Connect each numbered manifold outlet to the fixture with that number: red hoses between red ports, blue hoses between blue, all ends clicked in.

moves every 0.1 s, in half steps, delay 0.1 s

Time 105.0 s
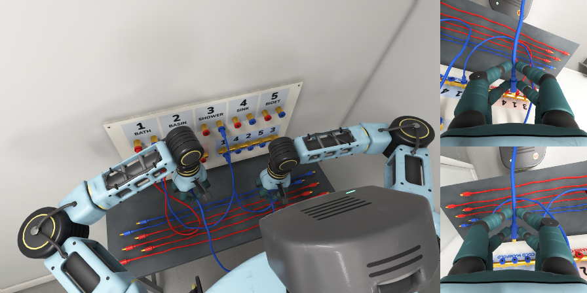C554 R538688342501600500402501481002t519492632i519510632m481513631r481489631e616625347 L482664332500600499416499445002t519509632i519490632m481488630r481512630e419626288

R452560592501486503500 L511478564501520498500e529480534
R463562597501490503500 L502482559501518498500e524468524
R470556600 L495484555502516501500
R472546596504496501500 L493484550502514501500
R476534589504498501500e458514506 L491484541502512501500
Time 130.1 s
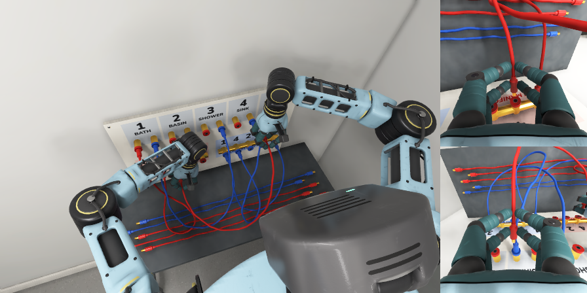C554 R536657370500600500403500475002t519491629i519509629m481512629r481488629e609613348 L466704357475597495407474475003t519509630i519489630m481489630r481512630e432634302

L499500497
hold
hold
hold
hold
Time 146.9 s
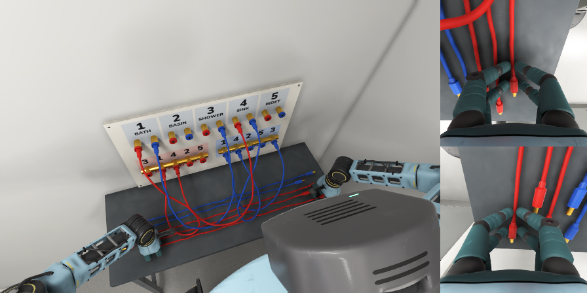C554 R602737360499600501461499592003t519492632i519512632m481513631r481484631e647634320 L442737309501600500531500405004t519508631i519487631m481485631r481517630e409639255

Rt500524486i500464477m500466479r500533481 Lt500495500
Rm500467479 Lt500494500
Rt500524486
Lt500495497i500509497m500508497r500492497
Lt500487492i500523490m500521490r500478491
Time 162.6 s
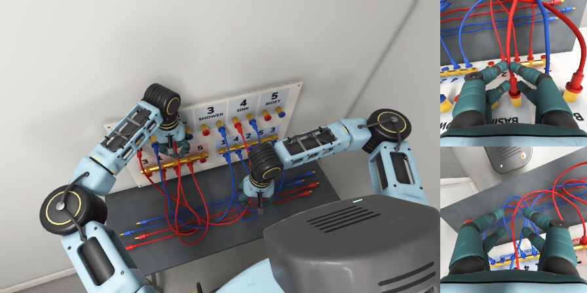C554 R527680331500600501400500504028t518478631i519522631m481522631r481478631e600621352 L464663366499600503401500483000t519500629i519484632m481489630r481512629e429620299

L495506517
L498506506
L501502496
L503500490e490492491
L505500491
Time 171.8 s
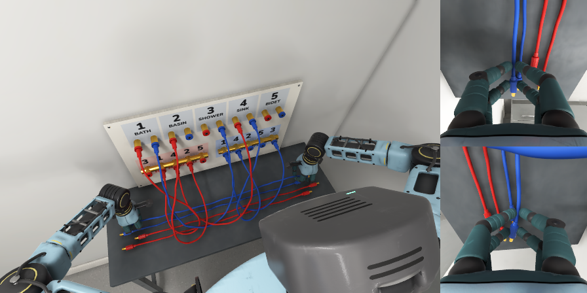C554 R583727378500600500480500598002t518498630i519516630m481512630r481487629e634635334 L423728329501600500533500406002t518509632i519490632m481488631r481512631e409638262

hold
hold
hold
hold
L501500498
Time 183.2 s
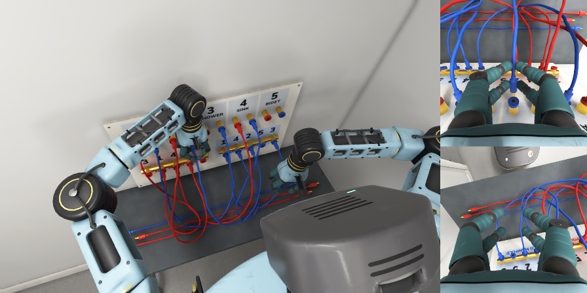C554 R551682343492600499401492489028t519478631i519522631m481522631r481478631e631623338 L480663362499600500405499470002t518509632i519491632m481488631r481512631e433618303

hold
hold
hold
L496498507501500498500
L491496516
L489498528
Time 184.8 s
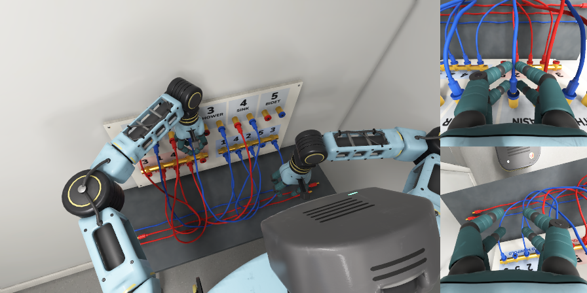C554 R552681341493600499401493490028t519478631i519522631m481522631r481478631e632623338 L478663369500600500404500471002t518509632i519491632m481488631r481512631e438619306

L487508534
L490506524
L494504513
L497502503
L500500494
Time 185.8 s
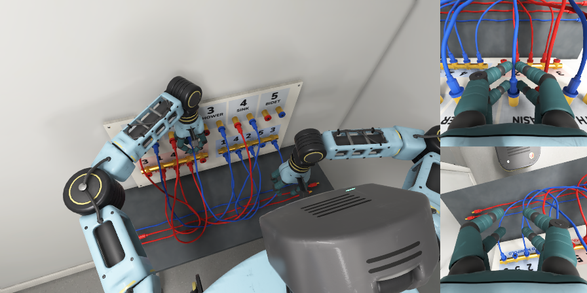C554 R552681342493600499401493490028t519478631i519522631m481522631r481478631e632623338 L478663370500600500404500471002t518509632i519491632m481488631r481512631e437619305

hold
L501498492i500546457
L500498494t500474483i500537472m500536474r500464474
Lt500495495i500511492m500512493r500488493
L501494490t500511499i500490499m500492500r500508500
R501500498500502500500 L504480480500498500500t500513500i500486500m500489500r500511500
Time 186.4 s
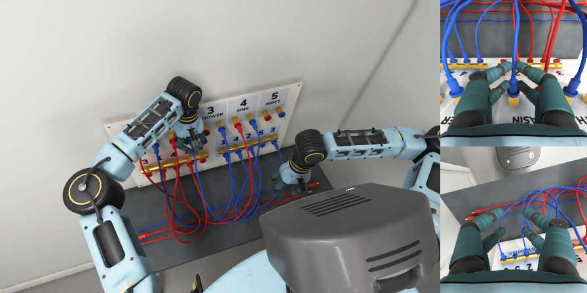C554 R552681342493600499401493490028t519478631i519522631m481522631r481478631e632623337 L478663370500600500404500471003t518510631i519491631m481487631r481512631e437619305

R506500500500504500500 L506462462500494500500t500515501i500484501m500489501r500512501e487480488
R525502506501514498500 L505456430500484500500t500507501i500490501r500508501e467476471
R544506514499522497500 L500462401500472500500t500501500i500497500m500498500r500502500
R558508521499530496500 L484478384498462499500
R564510522499534496500 L466492382498456499500
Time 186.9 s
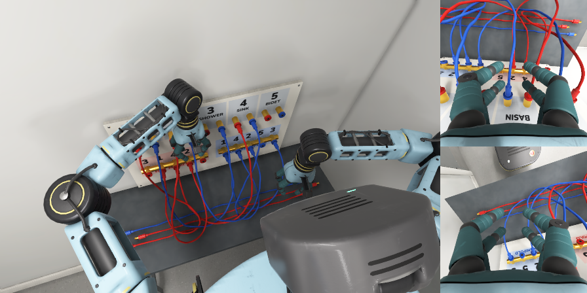C554 R557682343494600499400494499028t519478631i519522631m481522631r481478631e635623335 L478656358500600501408500461030t518523631i519477631m481477631r481523631e431616300

R566508525501536496500 L446508393498454499500
R564508524501534496500 L429520406498454499500
R564508524501534496500 L417528419498454499500
R562510522499534496500 L408534425496452499500
R562510522499534496500 L405536428498452499500
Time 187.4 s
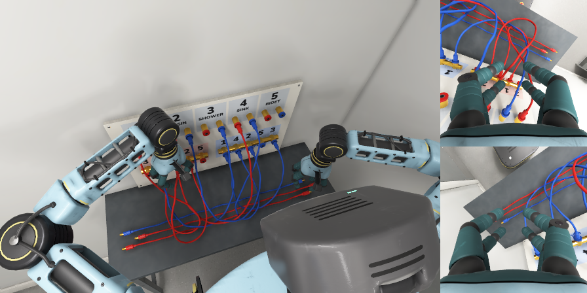C554 R571684349496600500403496524028t519478631i519522631m481522631r481478631e644625324 L465659337500600501426501433029t518522631i519477631m481477631r481523631e416618283

R562510522499532496500 L405538428498452499500
R562508524501532496500 L405538430498452499500
R562510524501532496500 L409540431498454499500
R557518526501534496500 L412546439497454501500
R552526529499534496500 L418552447499454502500
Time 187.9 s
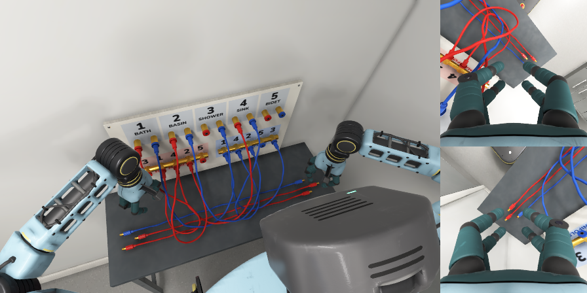C554 R584686354498600500412498547028t519478631i519522631m481522631r481478631e650626315 L445667323501600501454501411029t518522631i519477631m481477631r481523631e408623259

R544538533499536497500 L427562460499454502500
R536546539501538498500 L433572473499454502500
R528560543501540498500 L442582484499454502500
R523568547501542498500 L449590494500454500500
R516578549501542498500 L455600503500454500500
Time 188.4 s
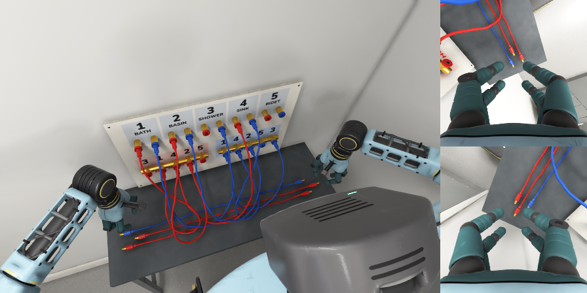C554 R593696362500600499428500570028t519478631i519522631m481522631r481478631e651627313 L430682317500600500486500401028t518522631i519477631m481477631r481523631e407626244

R513584550502542501500 L459604510500452500500
R509586551502542501500e476510543 L460608513499454502500
R509586551502544501500e468510547 L464608514501454503500e497514529
R503586549503544499500 L465610516501456503500
R494584544503540499500 L467608517502458501500
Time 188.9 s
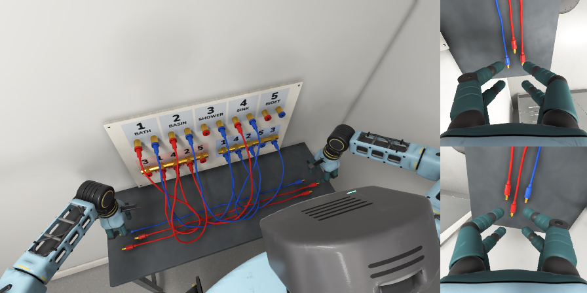C554 R595714374500600499454501589028t519478631i519522631m481522631r481478631e646630322 L421705319500600499521499402028t518522631i519477631m481477631r481522631e407630246

R468574528503530499500 L477602518502468501500
R443562509502518501500 L489590522502480501500
R425548493 L499576523502490501500
R423536484502504501500 L506564521
R438524484 L506546514
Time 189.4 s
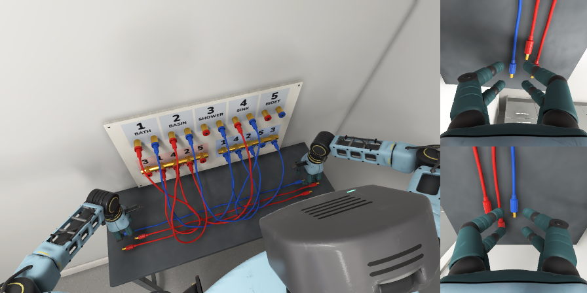C554 R586728378500600499470501595028t519478631i519522631m481522631r481478631e636635333 L417726324500600499539499408028t518522631i519477631m481477631r481522631e408635255

R456516486 L505530510
L503514505
R491502495
hold
hold
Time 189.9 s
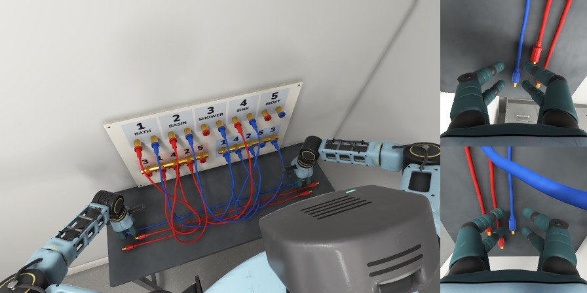C554 R579731376500600500471500596028t519478631i519522631m481522631r481478631e632637336 L418731326500600500539500408028t518522631i519477631m481477631r481522631e409638259

hold
hold
hold
L503498499
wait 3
R501508498 L504506499
R501516498501500503500 L504516499502498501500
R501526498e489506507 L504524499
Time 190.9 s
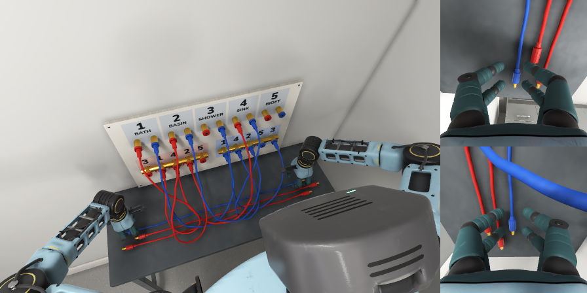C554 R579732376500600500471500596028t519478631i519522631m481522631r481478631e631637336 L418732326500600500539500408028t518522631i519477631m481477631r481522631e409638259

R503528499 L503528499
R501528498 L503528499
R501526498 L503526499
R501518498 L501518498
hold
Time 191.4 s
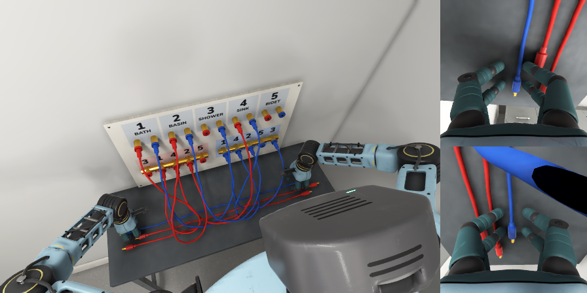C554 R579737376499600500471499596028t519478631i519522631m481522631r481478631e630639338 L419737326500600501540501408028t518522631i519477631m481477631r481522631e410641261

hold
Rt500504500i500495500m500495500r500504500 Lt500496500i500505500m500505500r500496500
hold
hold
Rt500504500i500495500m500495500r500504500 Lt500496500i500505500m500505500r500496500
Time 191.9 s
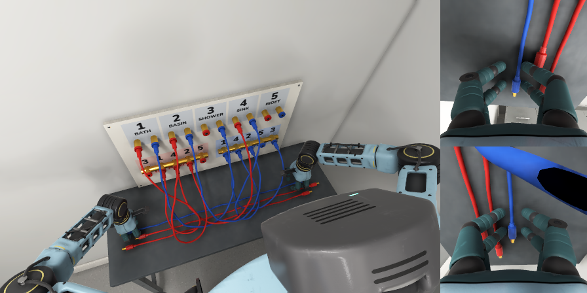C554 R579737376499600501471499596023t519480631i519520631m481521631r481481631e629639338 L419737326500600501540501408022t518519631i519481631m481480631r481520631e410641262

Rt500504500i500495500m500495500r500504500 Lt500496500
Rt500504500i500495500 Li500505500m500505500r500496500
Rt500504500i500495500m500495500r500504500 Lt500496500i500505500m500505500
Rt500504500i500495500m500495500 Lt500496500r500496500
Rt500504500i500495500m500495500r500504500 Li500505500m500505500
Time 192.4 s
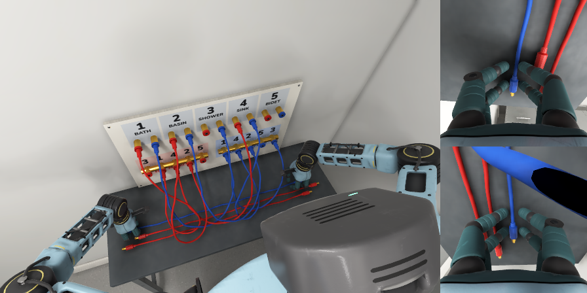C554 R578737377499600501471499596013t519485631i519514631m481517631r481485630e629639338 L419737326500600501540501408011t518514631i519486631m481485631r481515630e410641262

Rt500504500i500495500m500501500r500499500 Lt500496500i500505500r500502500
Rt500504500i500495500m500501500 Lt500496500m500505500
Rt500504500i500495500 L501506496498500499500i500505500m500499500
Rt500504500i500499500r500498501 Lt500496500i500505500m500499500
Rt500504500i500501500 Lt500496500
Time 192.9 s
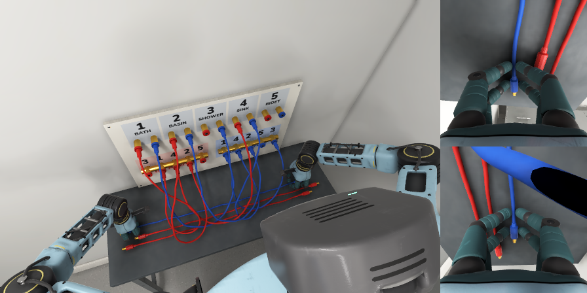C554 R578737377499600501471499596004t519490631i519511631m481516631r481485630e629639338 L419737326500600501540501408004t518510631i519490631m481486631r481517630e410641262

Rt500505500 Lt500495500i500505500r500501501
Lt500494500i500506500
Rt500504498i500491497m500492498r500506498 Lt500498499i500504498m500502499r500499500
Rt500512493i500478489m500479491r500520491 Lt500489495i500517492m500516494r500485495
Rt500520488i500467480m500468483r500531483 Lt500480489i500530482m500528486r500472487
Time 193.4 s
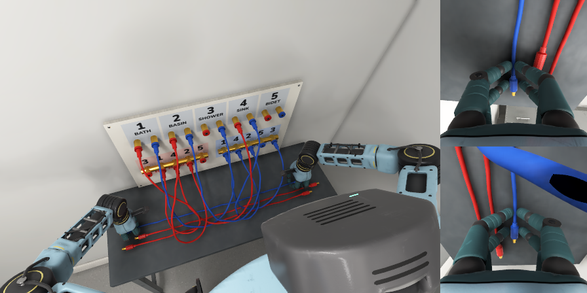C554 R579737376499600501471499596003t519492631i519512631m481515631r481487630e629639338 L419737326500600501540501408003t518509632i519490632m481485631r481517631e410641262

Rt500522487i500466478m500469481r500531481 Lt500475485i500537475m500533480r500467481
R503508499i500466479r500530482 L501506498
R503496499m500470482 L501496496
R502482494 L502482494
R505466483 L507466483
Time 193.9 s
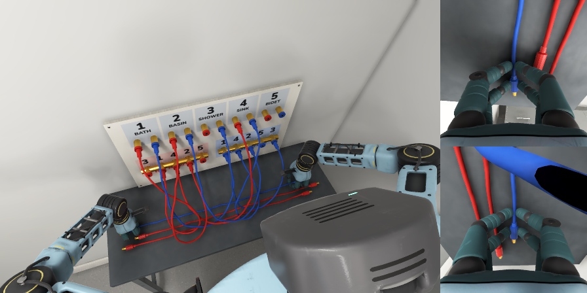C554 R579737376499600500471499596002t519492630i519511631m481513630r481489630e629639338 L419737326500600501540500408002t519509632i519490632m481490630r481513630e410641262

R508452467 L512452468
R513452458 L517450459
R511458457 L517456459
R508474473 L512472475
R504488487
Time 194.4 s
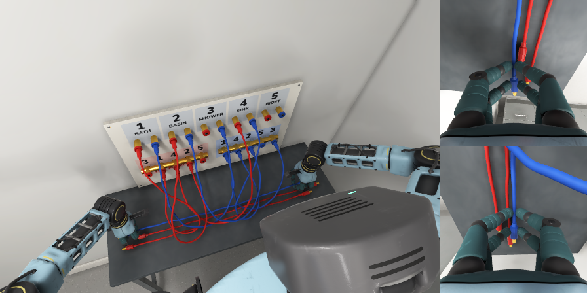C554 R580728370499600501471499596002t519492630i519511631m481513630r481489630e636636333 L421728320500600501540501408002t519509632i519490632m481490630r481513630e408637254

hold
hold
hold
R501498496
hold
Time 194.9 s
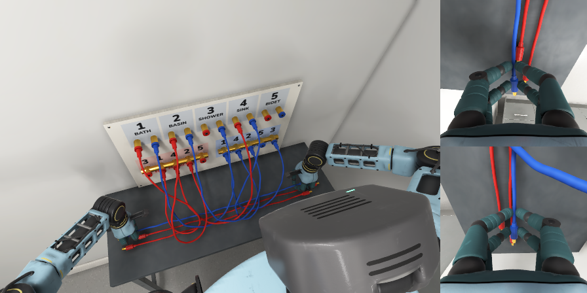C554 R581728369499600500471499596002t519492630i519511631m481513630r481489630e637635332 L422727319500600500540500408002t519509632i519490632m481490630r481513630e408636252

L501500496
hold
hold
R507494479 L507492477500502500500
R514486456500496500500 L516486455500504500500
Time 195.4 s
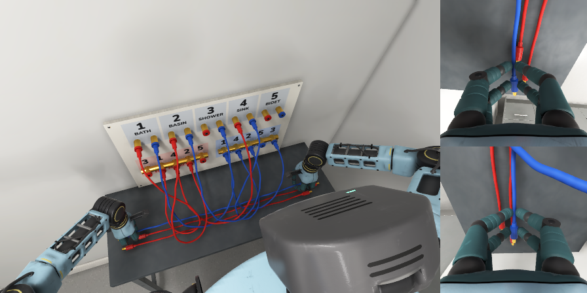C554 R580727369499600500471499596002t519492630i519511631m481513630r481489630e637635332 L422727319500600500540500408002t519509632i519490632m481490630r481513630e408636252

R525478422500490500500 L527478421500510500500
R531474396500484500500 L539474397500516500500
R533472382500474500500 L545470386500526500500
R527468387498466499500 L549464392500534500500
R515456414498460499500 L548452423498540499500
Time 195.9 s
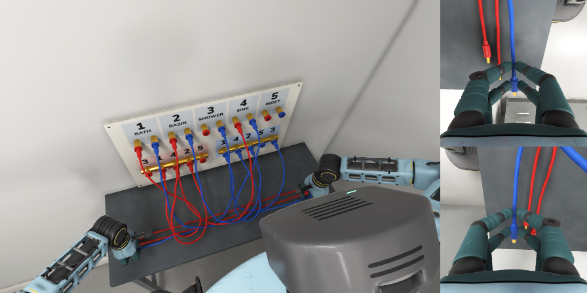C554 R586723351499600501460499592002t519492630i519511631m481513630r481489630e646633322 L428722301500600501529501404002t519509632i519490632m481490630r481513630e408631238

R500444446498456499500 L545436458498544499500
R488432479498456499500 L542422494498548499500
R479426500498454499500 L539414517498548499500
R476422509498456499500 L537408529498548499500m500530481
R475422513500456500500 L536406532497548497500
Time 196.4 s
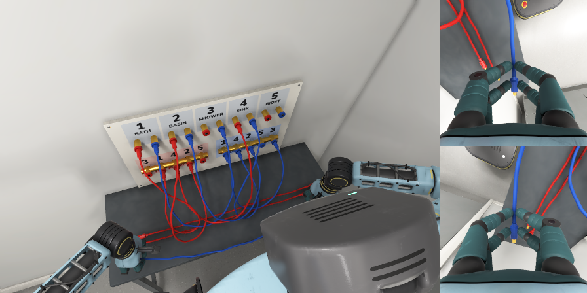C554 R585710342500600500433500575002t519492630i519511631m481513630r481489630e651630313 L437707295500600501497501400002t519509632i519490632m481490630r481513630e410626228

R473420512500456500500 L537404535497548497500
R473422512500454500500 L539406535497548497500
R471426512500454500500 L546408540498548499500
R469432511500454500500 L557412545500548500500
R468444509500454500500 L575418553502546501500
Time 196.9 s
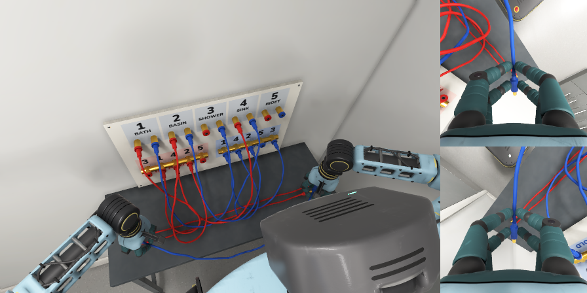C554 R579693345500600500413499548002t519492630i519511631m481513630r481489630e649628316 L446688303501600499462499407002t519509631i519490632m481490630r481513630e409627235

R469458505498454499500 L593428559502542501500
R468474500500458500500 L606444563503536499500
R471488499499462502500 L614456565501532498500
R470496495499464502500 L618464565501528498500
R471498493499466502500 L620466563500528500500
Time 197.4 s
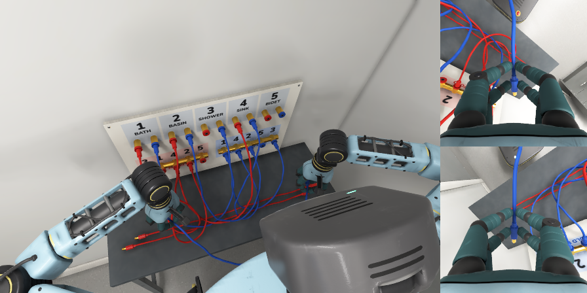C554 R572686346500600500402500518002t519492630i519511631m481513630r481489630e645626323 L466675316500600500438500422002t519509631i519490632m481490630r481513630e409629262

R471498493500466500500 L621466561503526499500
R471500493500466500500 L620466563503526499500
R471500493500464500500 L620468563503526499500
R470502497500464500500e473478531 L618468565501526498500e592428600
R467508511500466500500 L610468569501528498500
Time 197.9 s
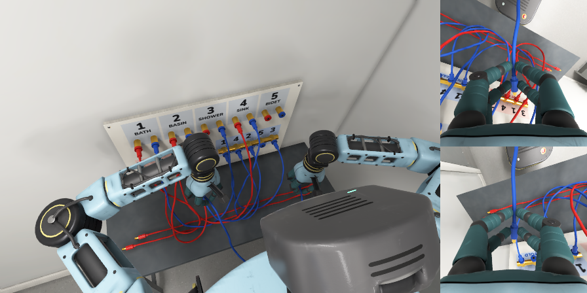C554 R565686345500600500400500492002t519492630i519511631m481513630r481489630e641627329 L492668330500600500424500435002t519509631i519490632m481490630r481513630e423629293

R463520530500470500500 L598466575503528499500
R463536557499476502500 L568470576503526499500
R462550580499482502500 L540474573503524499500
R463558595500486500500 L512480567501520496500
R464560600502490501500 L499482563501518496500
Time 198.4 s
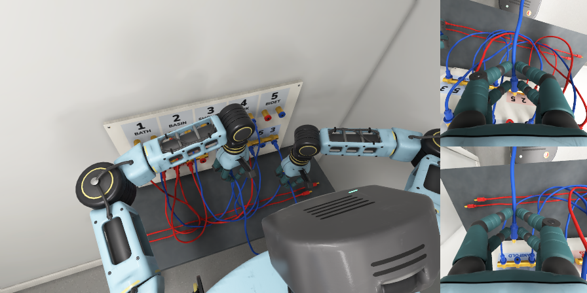C554 R558693356500600499404500473002t519492630i519511631m481513630r481489630e632625337 L509661346499600499413499451002t519509631i519490632m481490630r481513630e442618308

R465554598 L493484556503516499500
R468546593504496501500 L491484549503514499500
R473534586506498502500e445512529 L491484541502512501500
R476524576506498502500 L490484532502512501500
R481514561 L490488524
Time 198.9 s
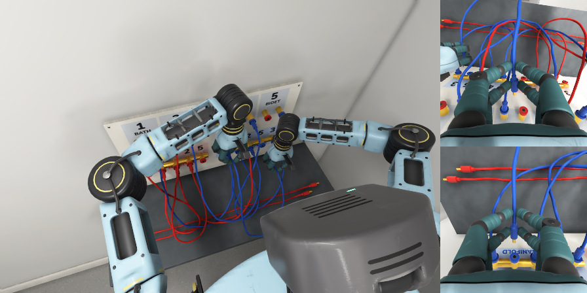C554 R551703377500600499405500468002t519492630i519511631m481513630r481489630e620630345 L508658357500600499408500461002t519509631i519490632m481490630r481513630e448617311

R484506543 L491490516503506499500
R490502524504500501500
hold
hold
hold
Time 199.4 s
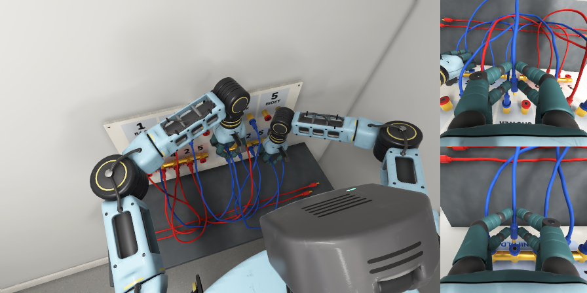C554 R549705385499600501405500468002t519492630i519511631m481513630r481489630e614630348 L507657361501600500406501465002t519509631i519490632m481490630r481513630e449616312

hold
hold
L497500497
hold
hold
hold
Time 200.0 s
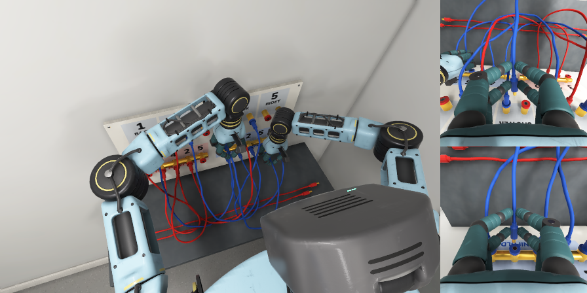C554 R549705385499600501405500468002t519492631i519511631m481513630r481489630e614630348 L506657361501600500406501465002t519509631i519490632m481490630r481513630e449616311

L499498497
hold
R497498501
R493496508
R489496515
R490496520
R490498520
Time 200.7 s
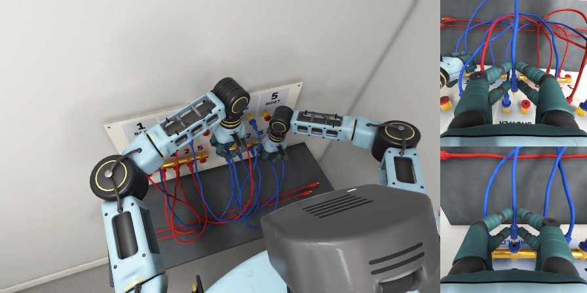C554 R548705387499600501405500468002t519492631i519511631m481513630r481489630e613631348 L506657361501600500406501465002t519509631i519490632m481490630r481513630e449616312

R492498518
R493498517
hold
hold
hold
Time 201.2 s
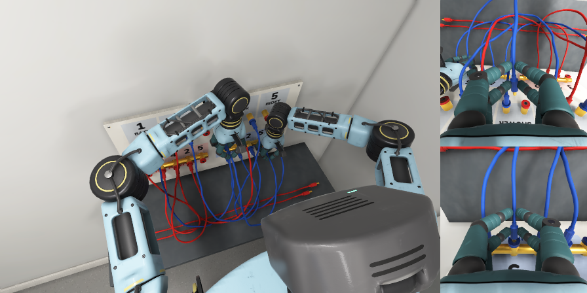C554 R547704390499600501405500468002t519492631i519511631m481513630r481489630e610631349 L507657360501600501406501465002t519509631i519490632m481490630r481513630e449616312

hold
hold
R493500515t500530479i500457465m500460469r500540469
R490502524t500532477i500455461m500458465r500542465
R487506536m500457465
